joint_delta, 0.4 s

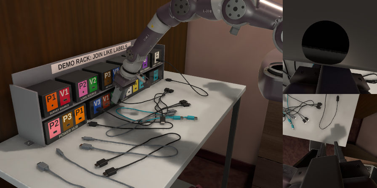R joints 33 -1 8 133 26 33 -74, 332 -300 293, 27 11 -96, 34 -94 -1, 29. L joints -6 71 8 60 -7 16 11, 669 132 45, 42 -1 -91, -1 -100 0, 32. Torso joints 842. Base. Camera 38 977 490, 48 -79 -38, -85 -52 1

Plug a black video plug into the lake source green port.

R500500500500500500499500 L499463516537484483519501 B500500500
